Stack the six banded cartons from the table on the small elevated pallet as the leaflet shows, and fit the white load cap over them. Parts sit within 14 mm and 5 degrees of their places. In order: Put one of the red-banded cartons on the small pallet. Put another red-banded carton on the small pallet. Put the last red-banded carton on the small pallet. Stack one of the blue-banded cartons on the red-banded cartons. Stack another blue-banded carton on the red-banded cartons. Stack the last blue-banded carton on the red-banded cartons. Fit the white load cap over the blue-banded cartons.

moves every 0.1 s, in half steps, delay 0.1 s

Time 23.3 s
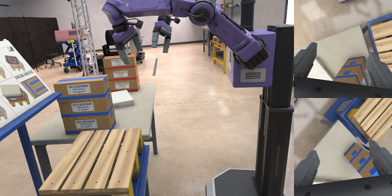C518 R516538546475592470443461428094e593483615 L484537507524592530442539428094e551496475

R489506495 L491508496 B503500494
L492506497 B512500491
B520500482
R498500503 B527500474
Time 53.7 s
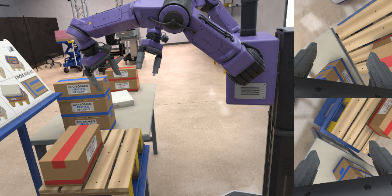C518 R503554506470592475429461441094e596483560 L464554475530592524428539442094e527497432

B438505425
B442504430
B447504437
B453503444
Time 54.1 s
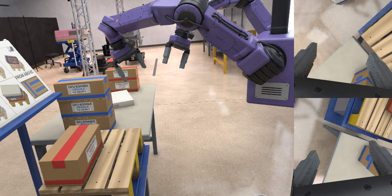C518 R533554519465592482418461458094e634483552 L488554497535592517417539459094e540497441

R497500498 L497502498 B460502453
L497502498 B468502463
B476501471
L496502499 B484501482
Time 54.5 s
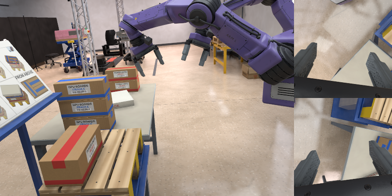C518 R553553523463592487413461470094e655483543 L505554507536592512412539471094e548497444

R496502499 L496502499 B493501492
B501501497
L496502499 B508501497
B513501494
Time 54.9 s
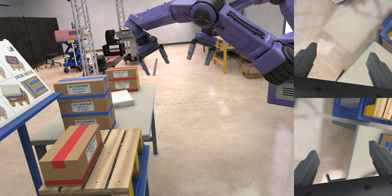C518 R556554523463592488413461471094e656483542 L508554507537592512412539472094e548497445

R498502503 B519501491
B525500489
B530500487
B535500486
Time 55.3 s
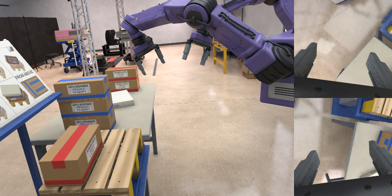C518 R550554530462592488412461472094e651483549 L502554515537592511412539474094e541497453

B540500486
B545500484
B550499483
B554499482
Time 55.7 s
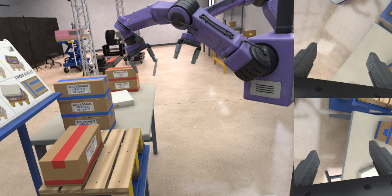C518 R540554546462592489412461475094e640483562 L491554532537592510411539476094e528497470

B558499482
B562499482
B565498480
B568498480
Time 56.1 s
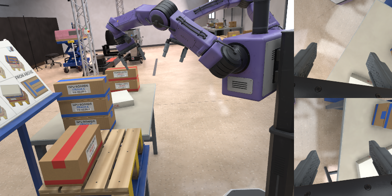C518 R526554569462592491410461479094e627483581 L477554557538592509410539480094e510497494

B570498480
L501500503 B573498481
B575498481
B576498482
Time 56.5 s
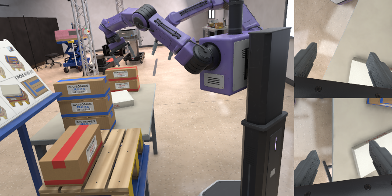C518 R512554597461592493409461484094e613483605 L462554589538592506409539486094e491497525

B576498481
B577498481
B577498482
B577498482
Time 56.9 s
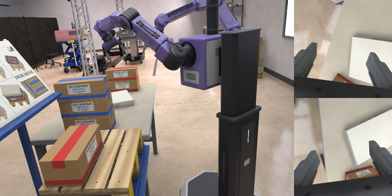C518 R498554629461592496409461490094e599483630 L448554623539592504408539491094e473497557

B576498482
B575498483
B573498484
B570499484
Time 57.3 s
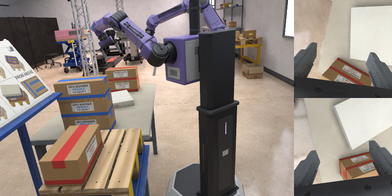C518 R485554661461592498408461495094e587483656 L435554658539592502408539496094e457497590

B568499485
B565499484
B562499484
B558499486
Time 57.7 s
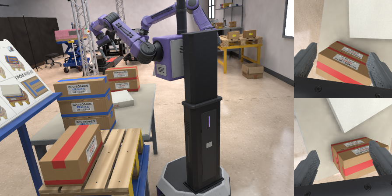C518 R476554689461592500408461499094e577483679 L425554689539592500408539500094e444497619

B555499487
B550499488
B545499489
B540499491
